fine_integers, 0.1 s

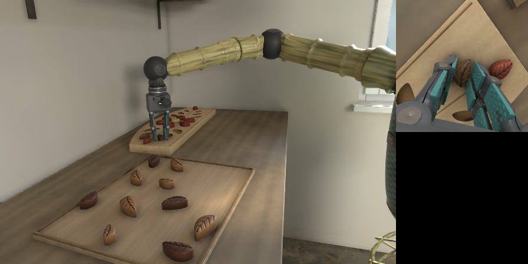R 870 -198 46, 0 0 -100, 87 49 0, 26. Base. Camera 465 766 362, 25 -92 -29, -97 -26 -2
87022,-19783,4640,-15908,-27074,-32,2579,0,0,0

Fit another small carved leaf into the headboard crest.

87016,-19699,5949,-15882,-27065,-62,2579,3,1,-1
